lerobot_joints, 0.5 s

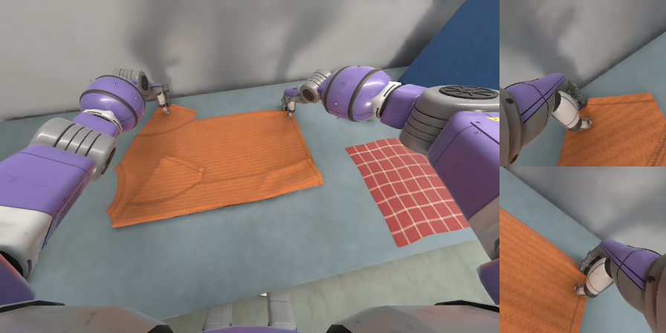R joints 93 28 -96 59 60 -35 37, 664 -156 816, 0 0 -100, 98 20 0, 26, tips 15 27 124, 21 69 125, 4 68 125, -12 67 122. L joints 77 25 -34 35 34 -45 12, 691 350 816, 1 0 -100, -98 -20 -1, 27, tips 15 -26 124, 21 -69 125, 4 -67 125, -12 -67 122. Torso joints 456. Base. Head 0 62. Camera 139 0 1323, 47 0 -88, 0 -100 0
{"right_j1.pos": 93.2, "right_j2.pos": 28.2, "right_j3.pos": -96.1, "right_j4.pos": 59.2, "right_j5.pos": 59.5, "right_j6.pos": -34.9, "right_j7.pos": 36.7, "right_grip.pos": 27, "right_thumb_x.pos": 14.8, "right_thumb_y.pos": 27.4, "right_thumb_z.pos": 123.7, "right_index_x.pos": 20.8, "right_index_y.pos": 69.5, "right_index_z.pos": 124.8, "right_middle_x.pos": 4.3, "right_middle_y.pos": 67.8, "right_middle_z.pos": 124.9, "right_ring_x.pos": -12.0, "right_ring_y.pos": 67.3, "right_ring_z.pos": 121.6, "left_j1.pos": 76.6, "left_j2.pos": 25.1, "left_j3.pos": -34.2, "left_j4.pos": 35.4, "left_j5.pos": 34.4, "left_j6.pos": -45.5, "left_j7.pos": 12.1, "left_grip.pos": 28, "left_thumb_x.pos": 14.9, "left_thumb_y.pos": -26.0, "left_thumb_z.pos": 124.1, "left_index_x.pos": 21.0, "left_index_y.pos": -69.0, "left_index_z.pos": 125.1, "left_middle_x.pos": 4.3, "left_middle_y.pos": -66.5, "left_middle_z.pos": 125.2, "left_ring_x.pos": -12.0, "left_ring_y.pos": -66.9, "left_ring_z.pos": 121.5, "t1.pos": 456.3, "forward.pos": 0.0, "left.pos": 0.0, "turn_left.pos": 0.0, "pan.pos": 0.0, "tilt.pos": 62.1}

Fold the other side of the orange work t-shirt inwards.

{"right_j1.pos": 92.9, "right_j2.pos": 28.9, "right_j3.pos": -96.2, "right_j4.pos": 60.4, "right_j5.pos": 58.5, "right_j6.pos": -34.9, "right_j7.pos": 37.8, "right_grip.pos": 17, "right_thumb_x.pos": 14.9, "right_thumb_y.pos": 30.5, "right_thumb_z.pos": 124.4, "right_index_x.pos": 20.7, "right_index_y.pos": 62.2, "right_index_z.pos": 125.4, "right_middle_x.pos": 4.3, "right_middle_y.pos": 59.7, "right_middle_z.pos": 125.2, "right_ring_x.pos": -12.0, "right_ring_y.pos": 57.9, "right_ring_z.pos": 121.7, "left_j1.pos": 75.2, "left_j2.pos": 25.8, "left_j3.pos": -34.1, "left_j4.pos": 37.9, "left_j5.pos": 34.1, "left_j6.pos": -46.4, "left_j7.pos": 13.2, "left_grip.pos": 14, "left_thumb_x.pos": 14.8, "left_thumb_y.pos": -32.2, "left_thumb_z.pos": 124.1, "left_index_x.pos": 21.0, "left_index_y.pos": -61.5, "left_index_z.pos": 125.0, "left_middle_x.pos": 4.3, "left_middle_y.pos": -57.2, "left_middle_z.pos": 125.2, "left_ring_x.pos": -12.0, "left_ring_y.pos": -57.7, "left_ring_z.pos": 121.6, "t1.pos": 456.0, "forward.pos": -0.1, "left.pos": -0.2, "turn_left.pos": 0.0, "pan.pos": 0.0, "tilt.pos": 62.0}
